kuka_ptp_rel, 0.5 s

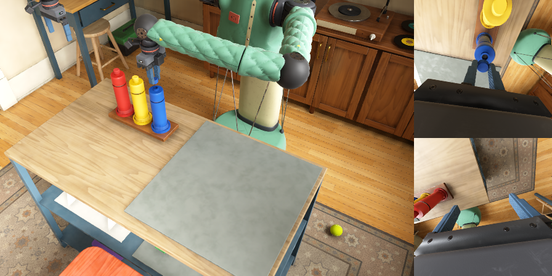R joints 115 61 -103 90 -78 99 -151, 781 -496 326, 0 0 -100, 0 -100 0, 110. L joints 97 27 -82 98 98 -100 -13, 738 -8 279, 0 0 -100, -100 -8 0, 25. Torso joints 561. Base. Camera 1510 827 1080, -56 -43 -71, -60 80 -1

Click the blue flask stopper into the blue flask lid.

L: PTP_REL {A1 -0.95, A2 -0.15, A3 -0.37, A4 0.73, A5 -0.87, A6 0.73, A7 0.68}
L: GRIP(14.6)
